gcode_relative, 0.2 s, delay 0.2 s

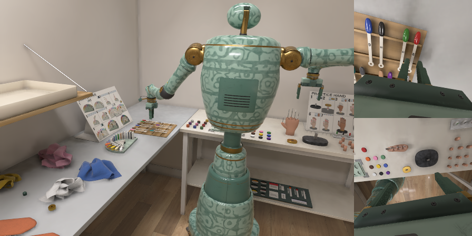R 319 -439 292, 0 0 -100, 0 -100 0, 110. L 343 604 49, 1 1 -100, 100 -6 1, 20. Base. Camera -1342 18 654, 92 21 -32, 23 -97 2

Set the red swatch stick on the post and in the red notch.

T2 G91 G1 X-1.1 Y0.2 Z-12.3
